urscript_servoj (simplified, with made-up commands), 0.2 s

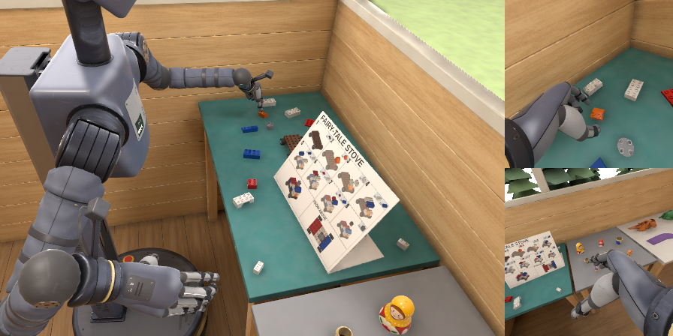R joints -29 38 88 129 -78 98 -142, 259 -441 1142, 30 64 -71, 90 -43 0, 96, tips 15 -12 123, 21 106 124, 4 106 125, -13 107 122, -28 104 102. L joints 4 49 -3 95 12 -77 99, 509 553 850, 35 -4 -94, -12 -99 0, 30, tips 14 -16 125, 15 -78 126, 7 -44 74, -10 -40 66, -21 -39 60. Torso joints 730. Base. Camera 324 -821 1723, 9 74 -67, 100 -7 5
right: servoj([-0.5088, 0.6633, 1.5388, 2.2598, -1.3639, 1.7148, -2.4828])
right: rq_move(0)
right: set_thumb([0.015, -0.012, 0.123])
right: set_index([0.021, 0.106, 0.124])
right: set_middle([0.004, 0.106, 0.125])
right: set_ring([-0.013, 0.107, 0.122])
right: set_little([-0.028, 0.104, 0.102])
left: servoj([0.0720, 0.8572, -0.0567, 1.6517, 0.2015, -1.3397, 1.7253])
left: rq_move(175)
left: set_thumb([0.014, -0.016, 0.125])
left: set_index([0.015, -0.078, 0.126])
left: set_middle([0.007, -0.044, 0.074])
left: set_ring([-0.010, -0.040, 0.066])
left: set_little([-0.021, -0.039, 0.060])
set_torso([0.730])
set_base([0.000, 0.000, 0.0000])

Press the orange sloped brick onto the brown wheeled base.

left: servoj([0.0839, 0.7903, -0.0454, 1.6601, 0.0889, -1.4131, 1.8657])
left: rq_move(174)
left: set_thumb([0.014, -0.015, 0.125])
left: set_little([-0.021, -0.040, 0.059])
set_base([0.000, 0.000, 0.0001])
